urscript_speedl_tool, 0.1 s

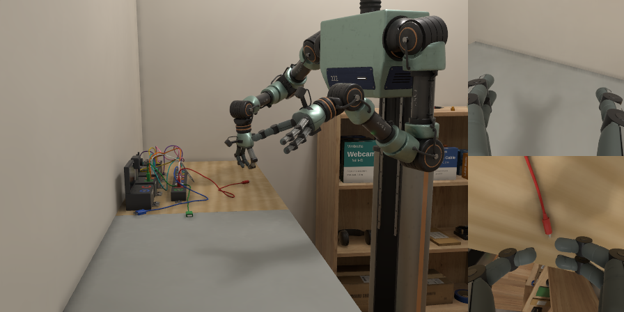R 49 364 1813, 9 99 11, -48 -5 88, 21, tips 0 -20 129, 12 18 130, -12 18 130. L 88 157 1114, -83 41 -38, -41 0 91, 126, tips 0 75 145, 12 -74 147, -12 -74 147. Base. Camera 1228, 0 17 99, 100 1 0

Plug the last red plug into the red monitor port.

speedl(in_tool([0.002, 0.020, 0.089, 0.06, 0.10, -0.41]), a=5) # right
rq_move(212) # right
set_thumb([0.000, 0.000, 0.000]) # right
set_index([0.000, 0.000, 0.000]) # right
set_middle([0.000, 0.000, 0.000]) # right
speedl(in_tool([0.000, 0.000, 0.000, 0.00, 0.00, 0.00]), a=5) # left
rq_move(0) # left
set_thumb([0.000, 0.000, 0.000]) # left
set_index([0.000, 0.000, 0.000]) # left
set_middle([0.000, 0.000, 0.000]) # left
set_base([0.000, 0.000, 0.00])
